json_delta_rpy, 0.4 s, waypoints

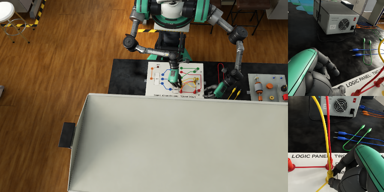R 574 125 64, 17 45 -88, 95 -30 3, 0, tips 15 37 124, 16 55 126, 7 44 65, -10 42 58, -22 41 53. L 629 290 113, -6 -74 -67, -100 8 0, 12, tips 15 -27 124, 16 -66 125, 6 -44 74, -10 -40 66, -21 -39 60. Base. Camera 1227 92 1396, -37 -14 -92, -17 98 -8

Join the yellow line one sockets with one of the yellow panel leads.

{"right": {"position": {"x": 0.0, "y": 4.5, "z": 2.8}, "rotation": {"roll": -0.1, "pitch": 0.3, "yaw": 0.2}, "grip": 0.01, "thumb": {"thumb_x": 0.0, "thumb_y": -1.7, "thumb_z": 0.0}, "index": {"index_x": 0.1, "index_y": 1.2, "index_z": -0.1}, "middle": {"middle_x": 0.0, "middle_y": 0.0, "middle_z": 1.5}, "ring": {"ring_x": 0.0, "ring_y": 0.0, "ring_z": 1.2}, "little": {"little_x": 0.0, "little_y": -1.0, "little_z": 0.6}}, "left": {"position": {"x": 0.9, "y": 0.8, "z": -1.2}, "rotation": {"roll": -0.1, "pitch": 0.1, "yaw": 0.0}, "thumb": {"thumb_x": -0.3, "thumb_y": -0.7, "thumb_z": 0.4}, "index": {"index_x": -0.5, "index_y": -0.9, "index_z": -0.1}, "middle": {"middle_x": 0.0, "middle_y": 0.1, "middle_z": -0.4}, "ring": {"ring_x": -0.1, "ring_y": -0.5, "ring_z": -0.5}, "little": {"little_x": 0.7, "little_y": -0.3, "little_z": -0.5}}, "base": {"forward": 0.0, "left": 0.1, "turn_left": 0.0}}
